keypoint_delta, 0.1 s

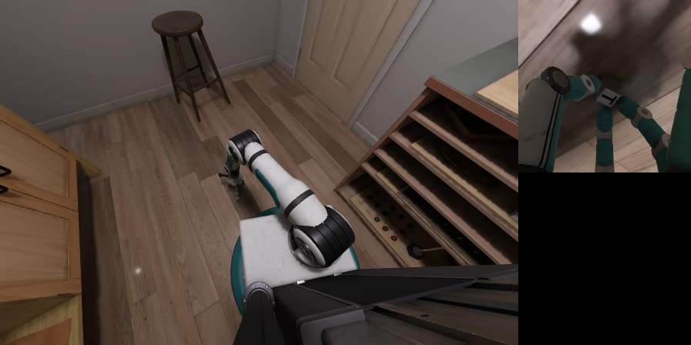R -150 1084 520, 0 100 0, 91 0 42, 26, tips 0 -21 146, 111 -36 131, 12 17 146, -12 17 146, -110 -36 131. Base. Head -10 60. Camera 1117, 0 87 50, 100 0 0

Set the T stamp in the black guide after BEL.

R500505500505500502495500498t500504500i502499498m498497500r502496500l498499498 B500500500 E499500
